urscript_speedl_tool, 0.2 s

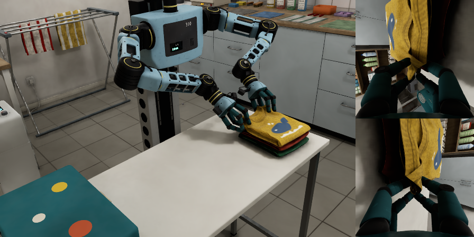R 210 624 1091, 64 60 -49, 40 -80 -45, 6, tips 18 -9 129, 19 12 131, -19 5 130, -19 -9 131. L 334 623 1202, 41 59 -69, -40 80 45, 10, tips 19 13 131, 19 -13 130, -19 -7 130, -19 10 131. Base. Camera 688, -3 47 88, 100 6 0

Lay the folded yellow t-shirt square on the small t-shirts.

speedl(in_tool([0.001, 0.006, -0.015, 0.00, 0.00, 0.00]), a=5) # right
rq_move(174) # right
set_thumb([0.000, -0.040, 0.000]) # right
set_index([0.000, 0.037, 0.002]) # right
set_middle([0.000, 0.030, 0.004]) # right
set_ring([0.000, -0.028, 0.004]) # right
speedl(in_tool([0.002, -0.002, -0.013, 0.00, 0.00, 0.00]), a=5) # left
rq_move(178) # left
set_thumb([-0.003, 0.019, 0.001]) # left
set_index([0.000, -0.023, 0.004]) # left
set_middle([0.000, -0.016, 0.002]) # left
set_ring([0.000, 0.017, 0.002]) # left
set_base([0.000, 0.000, 0.00])
